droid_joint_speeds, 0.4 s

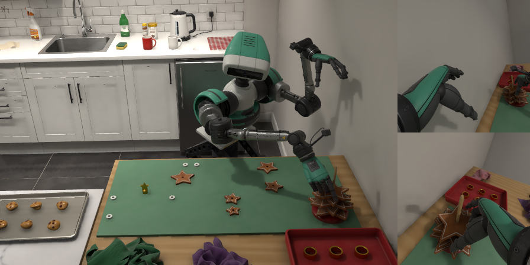R joints 116 41 -92 57 76 -60 66, 770 -316 124, 28 35 -90, 79 -61 1, 71, tips 15 -12 123, 15 105 124, 6 44 74, -10 41 64, -22 39 59. L joints 94 -9 -16 102 10 -108 37, 546 4 391, 51 -38 -77, -84 -6 -53, 96, tips 15 12 123, 21 -106 124, 4 -106 125, -12 -107 122, -28 -104 102. Torso joints 167. Base. Camera 1372 -1542 1093, -63 60 -49, 70 71 -3

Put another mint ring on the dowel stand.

[0.18, 0.28, 0.02, 0.32, -0.13, -0.28, 0.23, 0.32, 0.000, 0.010, 0.002, 0.000, -0.028, 0.005, 0.000, 0.000, 0.000, 0.000, -0.004, 0.006, 0.000, 0.000, 0.000, 0.00, 0.00, 0.00, 0.00, 0.00, 0.00, 0.00, 0.00, 0.000, 0.000, 0.000, 0.000, 0.000, 0.000, 0.000, 0.000, 0.000, 0.000, 0.000, 0.000, 0.000, 0.000, 0.000, 0.000, 0.000, 0.000, 0.000]
